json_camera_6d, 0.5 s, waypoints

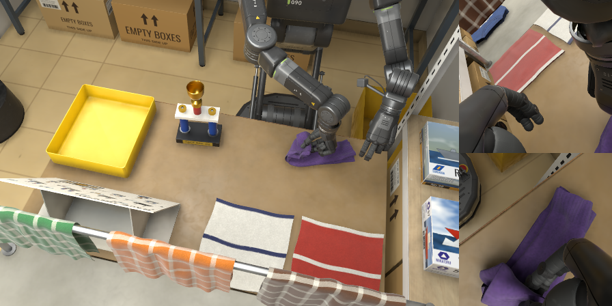R 263 -19 1360, -61 44 66, 79 31 53, 4, tips 17 31 126, 24 50 126, 7 50 125, -10 43 56, -22 42 51. L 425 -17 1258, -1 54 84, 41 -77 49, 44, tips 15 -17 124, 24 -76 125, 6 -76 125, -10 -40 66, -21 -39 59. Base. Camera 1173, 1 -54 -84
{"right": {"position": [0.263, -0.019, 1.360], "rotation": [-0.028, -0.843, 0.538, 0.791, 0.310, 0.527], "gripper": 0.004, "thumb": [0.017, 0.031, 0.126], "index": [0.024, 0.050, 0.126], "middle": [0.007, 0.050, 0.125], "ring": [-0.010, 0.043, 0.056], "little": [-0.022, 0.042, 0.051]}, "left": {"position": [0.425, -0.017, 1.258], "rotation": [-0.912, -0.349, 0.214, 0.409, -0.769, 0.492], "gripper": 0.044, "thumb": [0.015, -0.017, 0.124], "index": [0.024, -0.076, 0.125], "middle": [0.006, -0.076, 0.125], "ring": [-0.010, -0.040, 0.066], "little": [-0.021, -0.039, 0.059]}, "base": [0.000, 0.000, 0.000]}

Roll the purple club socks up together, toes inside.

{"right": {"position": [0.265, -0.014, 1.364], "rotation": [-0.036, -0.841, 0.540, 0.791, 0.307, 0.529], "gripper": 0.000, "thumb": [0.019, 0.070, 0.108], "index": [0.018, 0.033, 0.117], "middle": [0.004, 0.035, 0.116], "ring": [-0.011, 0.043, 0.055], "little": [-0.021, 0.041, 0.051]}, "left": {"position": [0.424, -0.017, 1.258], "rotation": [-0.912, -0.349, 0.214, 0.409, -0.769, 0.492], "gripper": 0.044, "thumb": [0.015, -0.017, 0.125], "index": [0.024, -0.075, 0.126], "middle": [0.006, -0.077, 0.125], "ring": [-0.010, -0.040, 0.066], "little": [-0.021, -0.040, 0.058]}, "base": [0.000, 0.000, -0.001]}
